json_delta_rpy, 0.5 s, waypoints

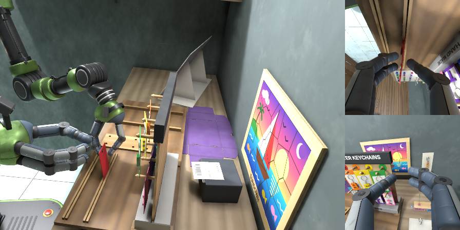R 481 -460 321, 100 -3 -8, -3 -100 0, 22, tips 0 -20 145, 12 19 147, -12 19 146. L 493 -192 100, -10 -49 -87, 96 -27 4, 14, tips 0 16 145, 12 -15 147, -12 -15 147. Base. Camera 565 -845 614, 16 85 -50, 99 -13 9

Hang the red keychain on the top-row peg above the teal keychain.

{"right": {"position": {"x": -0.1, "y": 0.0, "z": 0.1}, "thumb": {"thumb_x": 0.0, "thumb_y": 0.4, "thumb_z": 0.1}, "index": {"index_x": 0.0, "index_y": 0.3, "index_z": 0.1}, "middle": {"middle_x": 0.0, "middle_y": 0.3, "middle_z": 0.1}}, "left": {"position": {"x": -0.3, "y": -0.5, "z": -1.5}, "rotation": {"roll": 0.2, "pitch": -0.4, "yaw": 1.5}, "grip": 0.00, "thumb": {"thumb_x": 0.0, "thumb_y": -7.1, "thumb_z": 0.0}, "index": {"index_x": 0.0, "index_y": 8.6, "index_z": 0.1}, "middle": {"middle_x": 0.0, "middle_y": 8.6, "middle_z": 0.1}}}
